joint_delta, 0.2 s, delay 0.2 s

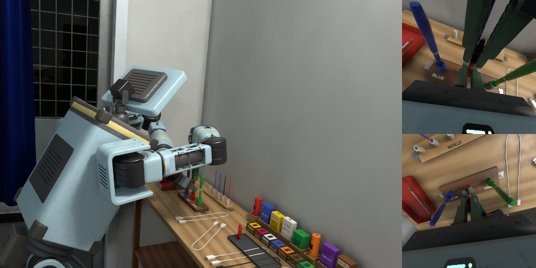R joints 126 5 -95 77 -82 87 -95, 526 34 130, 0 1 -100, -24 -97 -1, 9. L joints 133 8 -125 118 35 -84 129, 528 35 76, 83 4 -56, 4 -100 -1, 9. Torso joints 378. Base. Camera -399 -1254 678, 58 79 -21, 82 -57 9

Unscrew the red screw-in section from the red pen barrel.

R503500507500499508061491 L505501502502506499496491 T497 B500500500
